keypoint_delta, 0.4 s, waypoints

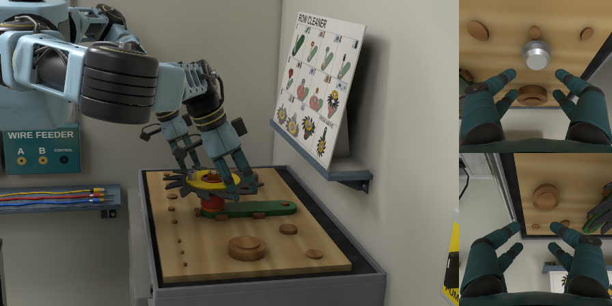R 34 385 1027, 42 91 8, -19 0 98, 42, tips 19 -29 131, 19 29 131, -19 28 131, -19 -29 131. L -93 480 1447, 38 92 8, -20 0 98, 56, tips 19 36 131, 19 -36 131, -19 -37 131, -19 37 131. Base. Camera 563, 1 30 95, 100 -4 0

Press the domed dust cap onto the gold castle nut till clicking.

R500500500500500505501500496t500501500i500500500m500500500r500500500 L500536501499501494497500503t500497500i500503500m500503500r500497500
